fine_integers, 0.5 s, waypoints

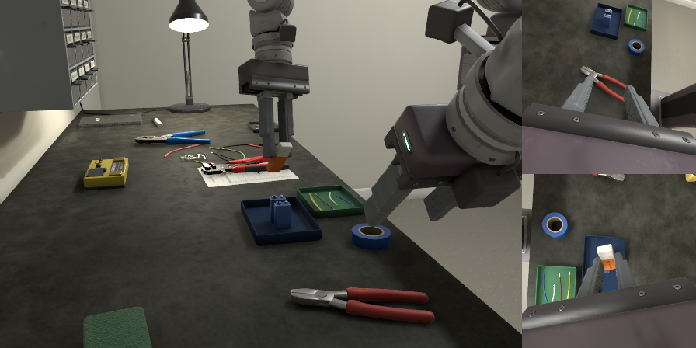R 485 -159 138, 4 38 -93, 95 27 15, 21. L 439 186 168, 0 -70 -71, -100 0 0, 54. Camera 666 584 344, -19 -93 -31, -98 20 -1
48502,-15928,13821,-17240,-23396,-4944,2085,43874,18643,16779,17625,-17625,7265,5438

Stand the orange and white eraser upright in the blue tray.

48220,-21007,11019,-16944,-18396,-7496,13,43873,18600,16783,17620,-17625,7263,5438
